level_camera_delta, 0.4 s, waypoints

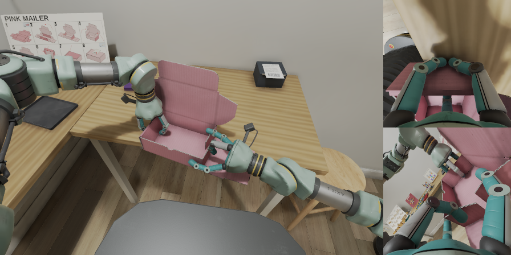R 28 448 340, -88 3 48, 11 98 14, 91, tips 0 27 98, 63 30 149, -55 33 149. L -137 519 455, 2 100 -1, -12 1 99, 19, tips 0 13 147, 10 -5 148, -25 -14 147. Base. Head 8 48. Camera 1339, 0 75 67, 100 0 0

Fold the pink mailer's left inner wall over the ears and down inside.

R501507501496500501505t500500500i502516497m503500500 L500500500500500500488t500489497i494503496m507505497 B500500500
